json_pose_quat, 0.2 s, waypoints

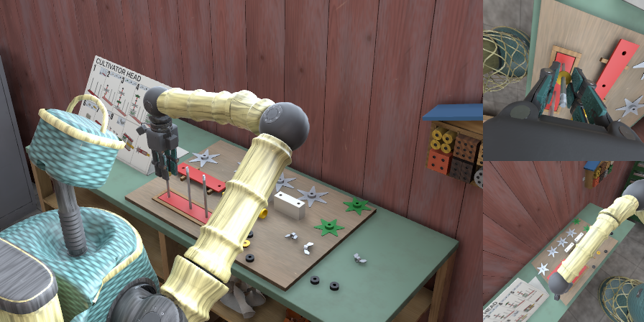R 571 234 120, 0 -1 -100, 100 -9 0, 23. Camera -588 -949 1194, 67 52 -54, 60 -80 -3
{"arm": {"position": [0.571, 0.234, 0.120], "rotation": [0.001, 0.739, 0.674, -0.004], "gripper": 0.023}}

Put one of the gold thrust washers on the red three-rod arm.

{"arm": {"position": [0.571, 0.234, 0.099], "rotation": [0.001, 0.739, 0.674, -0.003], "gripper": 0.016}}
